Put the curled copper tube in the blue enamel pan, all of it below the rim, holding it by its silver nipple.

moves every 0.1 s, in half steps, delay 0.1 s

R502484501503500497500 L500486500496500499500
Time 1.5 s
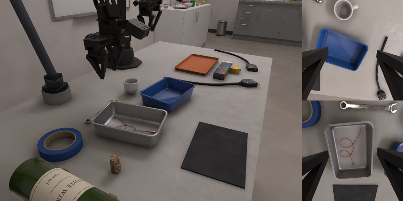C529 R473557390499600499530501595066 L501538446499600501531499595066

R498484490 L495492493496502499500
R490484471 L490498481496506499500
R480484439 L478514461494514498500
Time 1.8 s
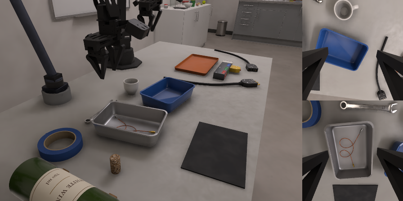C529 R472557390498600498530502595066 L501538446499600501531499595066

R474476409 L466530435494522498460
R468476385 L457542415494530498460
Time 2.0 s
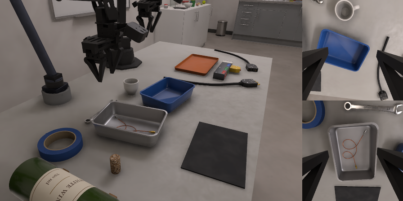C529 R471558387498600498529503596066 L500540444499600501533499594066

R463482376 L450550401494534498460
R460484373 L446554396491536498460
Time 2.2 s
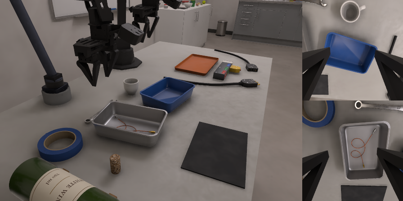C529 R469558378498600498529502596066 L496544438500600501540499592056

R460486373 L444554392491536498500
R463486381 L444554392491534498500
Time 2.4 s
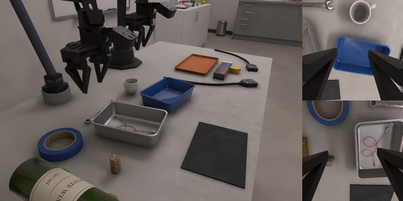C529 R465557368498600499529502596066 L492549430500600500549500587038

R470488392 L447554391493534496500
R475490414 L450556394494532498500
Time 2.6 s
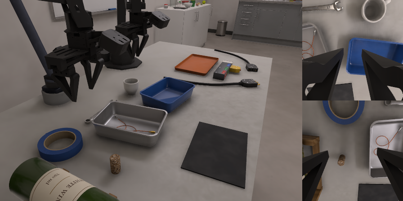C529 R462557356498600499529501596066 L486556420500600499560501580017

R481490438 L454556399494532498500
R487490463 L459558409496528499500
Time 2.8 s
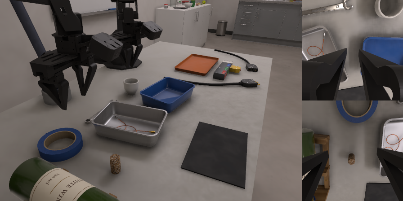C529 R460557350498600499529501596066 L483561413500600499565501576016

L461560421498526499500
L467560436500520500500
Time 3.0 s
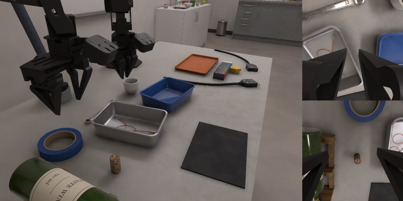C529 R459557346498600499530501595066 L480567406500600498572501570016

L476556454501514498500
L486544470501508498500
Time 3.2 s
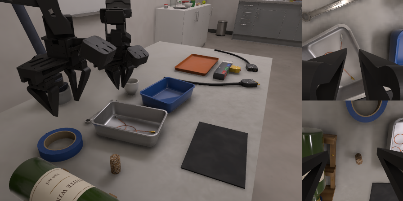C529 R458557346498600499530501595066 L476575399500600500577500564016

L494526482501504498500
L499508489500502500500
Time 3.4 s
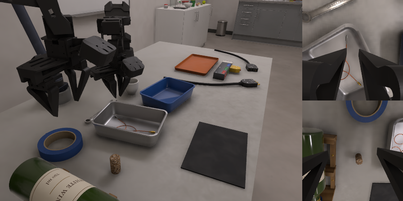C529 R458557346498600499530501595066 L475580397500600502578499563016

hold
L501488493
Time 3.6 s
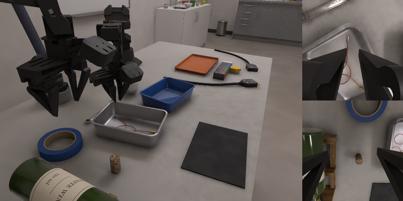C529 R458557346498600499530501595066 L475582397500600503578498562016

hold
L499484494
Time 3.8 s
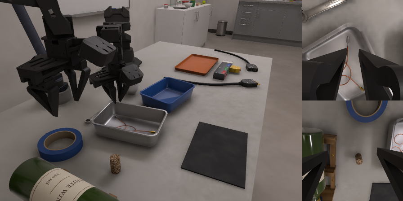C529 R458557346498600499530501595066 L475582397500600503578498562016

L499488494
L497496495497502500500
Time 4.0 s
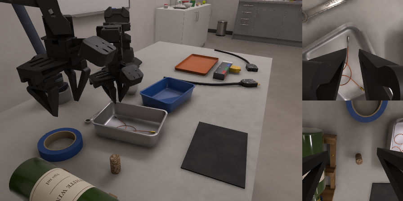C529 R458557346498600499530501595066 L475582397500600503578498562016

L495514493499502502500
L492534494503502503500
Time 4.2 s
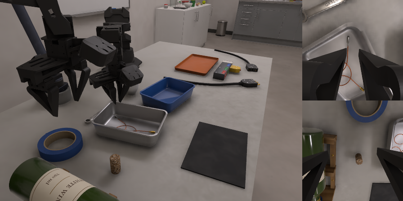C529 R458557346498600499530501595066 L475583397500600503578498562016

L491548492
L494550492
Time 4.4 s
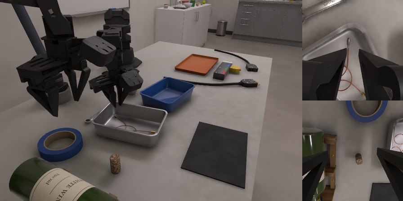C529 R458557346498600499530501595066 L475589397499600506578497562016

L495540491497502500500
L497530495
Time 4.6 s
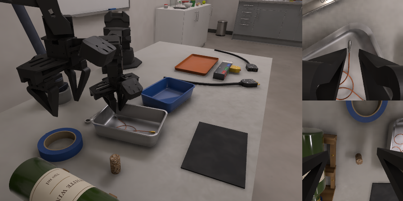C529 R458557346498600499530501595066 L474593396499600506579497562016

L495518496
L495506496
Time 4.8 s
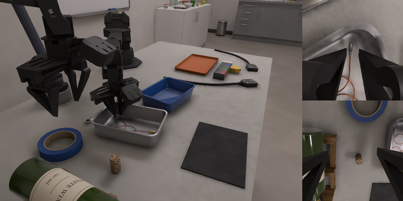C529 R458557346498600499530501595066 L474595396499600506579497562016

L497500495
hold
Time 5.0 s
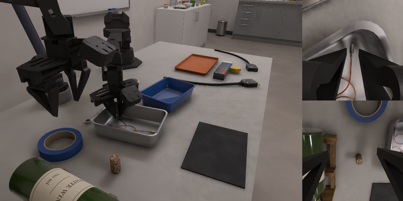C529 R458557346498600499530501595066 L474596396499600506579497562016

L498494496
hold
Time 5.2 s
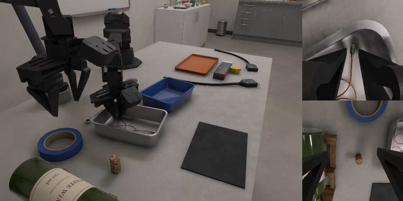C529 R458557346498600499530501595066 L474597396499600506579497562016

L498490496497502500484
hold
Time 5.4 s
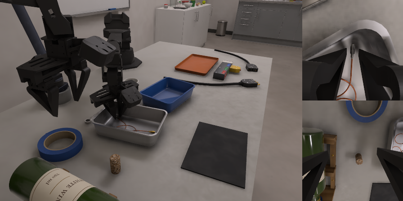C529 R458557346498600499530501595066 L474597396499600506579497562016

hold
R503488497 L499490494497500500500
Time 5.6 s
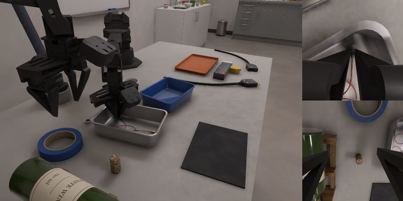C529 R458557346498600499530501595066 L474597396499600506579497561005

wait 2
L499476494494500501500
R501488498 L499456494493500499500
L499424494487500500500
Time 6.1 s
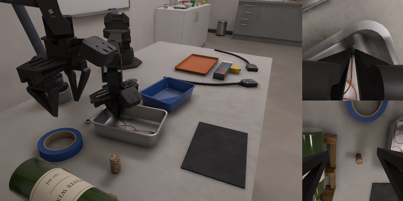C529 R458557345498600499530501595066 L474597396499600506579497561005

L502386494483500499500
L507350495477504496500
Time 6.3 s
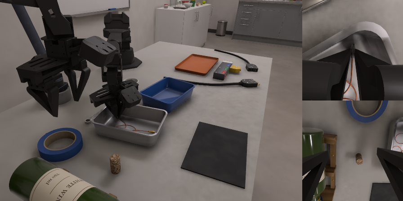C529 R458557345498600499530501595066 L474596397499600506579497561005

L516336503474510497500
L539352525478528495500
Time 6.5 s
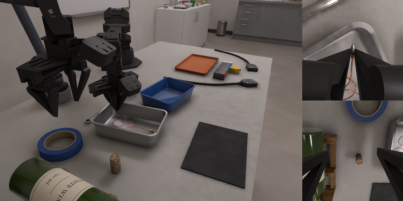C529 R458557345498600499530501595066 L474587396500600502580499560005

L567378548482544493500
L596410566486558491500
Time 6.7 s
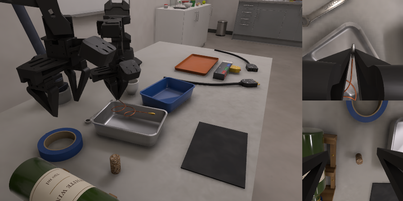C529 R458557345498600499530501595066 L476578398501600498585500552005

L611436579491564490500
L615452587493566489500
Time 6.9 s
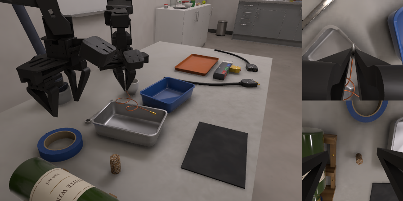C529 R458557345498600499530501595066 L484574404502600497594500535005

L611460589495568491500
L606462588496570489500
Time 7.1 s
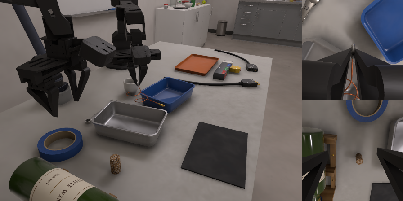C529 R458557345498600499530501595066 L493573411503600497599497516005

L606464588496572489500
L609466588496570489500
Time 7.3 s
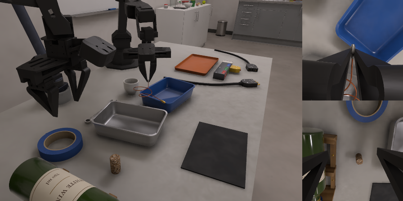C529 R458557345498600499530501595066 L504573421505600497599495488005

L611468589496570489500
L612470588499568489500
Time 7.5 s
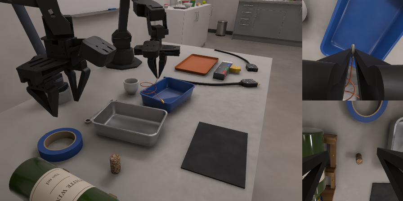C529 R458557345498600499530501595066 L512573428506600497594494467005

L608474582499566489500
L593484569499556489500
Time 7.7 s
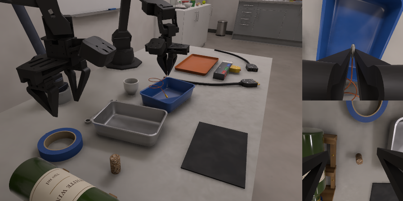C529 R458557345498600499530501595066 L519573433507600497588493452005

L575492554498544490500
L549496535496528492500
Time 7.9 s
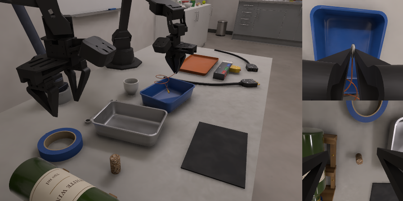C529 R458557345498600499530501595066 L528574441508600498576492436005

L526496519495516493500
L512488507
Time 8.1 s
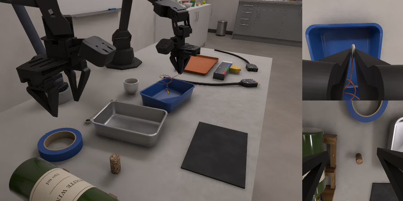C529 R458557345498600499530501595066 L531576443508600498573492432005

hold
L504474498
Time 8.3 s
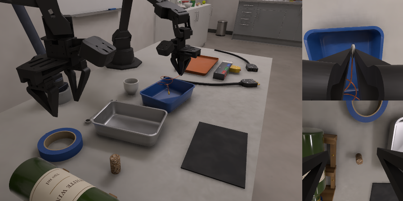C529 R458557345498600499530501595066 L531578443509600498572492431005

hold
hold
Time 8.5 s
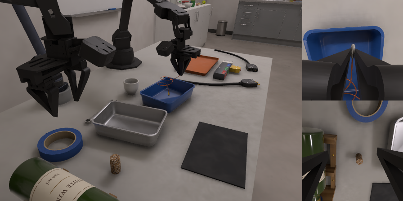C529 R458557345498600499530501595066 L531578443509600498572492431005

hold
hold
L504480498
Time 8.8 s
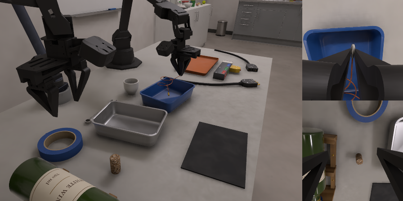C529 R458557345498600499530501595066 L531578443509600498572492431005

L504490501
L503510503492502494500
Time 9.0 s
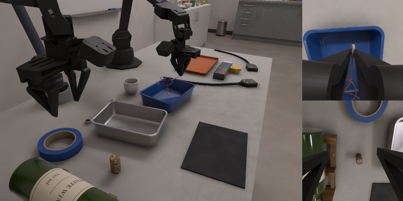C529 R458557345498600499530501595066 L531579443509600497572492431005

L503528503
L505542504492500494500
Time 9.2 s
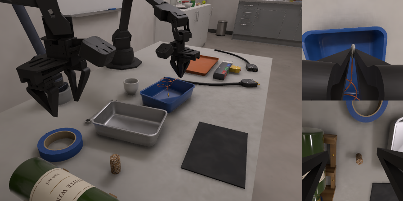C529 R458557345498600499530501595066 L531581444509600497571491430005

L506552502
L507558501
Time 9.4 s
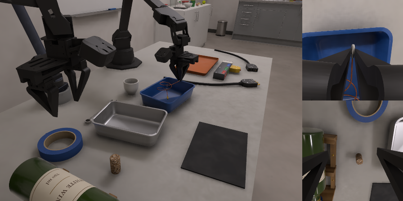C529 R458557345498600499530501595066 L531585444510599495571489430005

L507558498
L505544497497500497500
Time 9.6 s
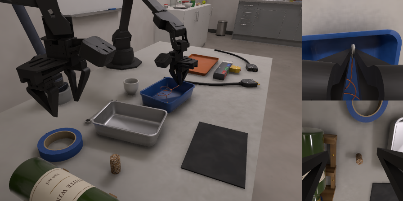C529 R458557345498600499530501595066 L531590444511599495571488430005

L505528497
L504516498
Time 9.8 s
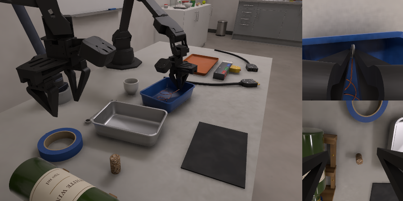C529 R458557345498600499530501595066 L531595444511599494571488430005

L504508498
hold
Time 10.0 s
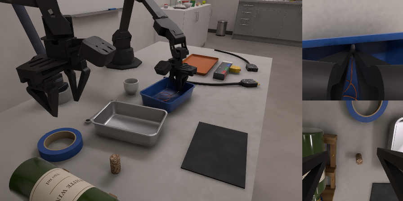C529 R458557345498600499530501595066 L531596444511599494571488430005

hold
hold
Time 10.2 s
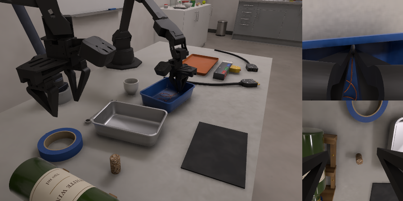C529 R458557345498600499530501595066 L531597444511599494571488430005

hold
L504496498498498499510
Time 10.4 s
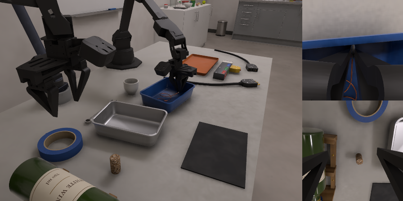C529 R458557345498600499530501595066 L531597444511599494571488430005

L504496498498498499509
hold
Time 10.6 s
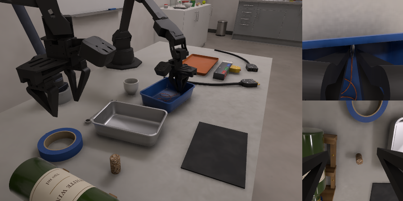C529 R458557345498600499530501595066 L531597444511599494571488431014

L504494498
L504488498
L504478498
L504458498
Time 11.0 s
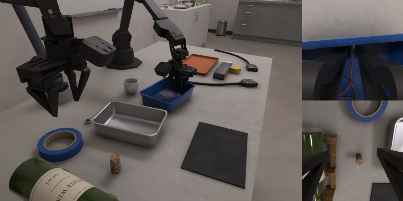C529 R458557345498600499530501595066 L531597444511599494571488431014

L504432498497500497500
L506396492494500495540
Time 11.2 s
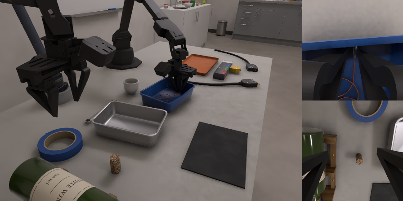C529 R458557345498600499530501595066 L531596445510599497571491431014

L509364486491502495540
L507348485491502495540
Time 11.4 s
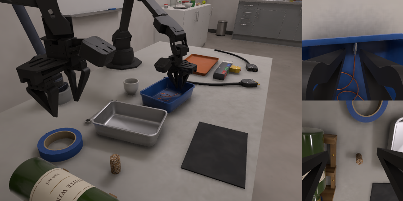C529 R458557345498600499530501595066 L531591445510599497571491431023

L505346488491502495538
L502360491491500495500
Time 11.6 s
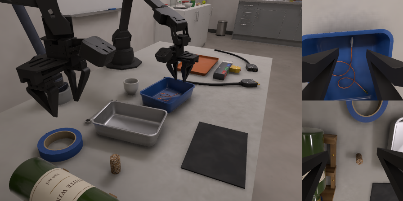C529 R458557345498600499530501595066 L531581444510599496571490430041

L502382494
L502410494
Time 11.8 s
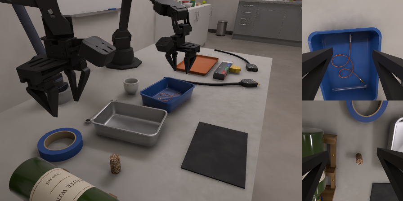C529 R458557345498600499530501595066 L531573444510599496571490430057

hold
L502452494
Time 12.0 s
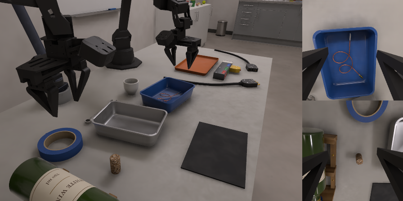C529 R458557345498600499530501595066 L531569444510599496571490430066

hold
hold
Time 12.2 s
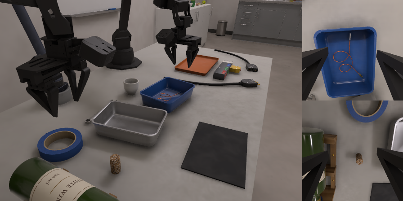C529 R458557345498600499530501595066 L531568444510599496571490430066

hold
hold
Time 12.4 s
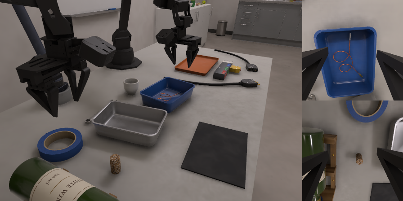C529 R458557345498600499530501595066 L531568444510599496571490430066

hold
hold
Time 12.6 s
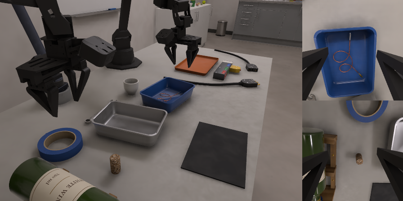C529 R458557345498600499530501595066 L531568444510599496571490430066

hold
hold
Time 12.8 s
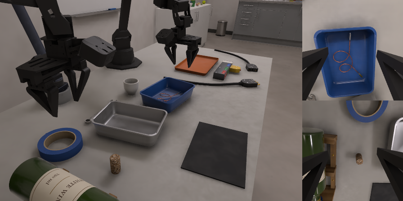C529 R458557345498600499530501595066 L531568444510599496571490430066

done
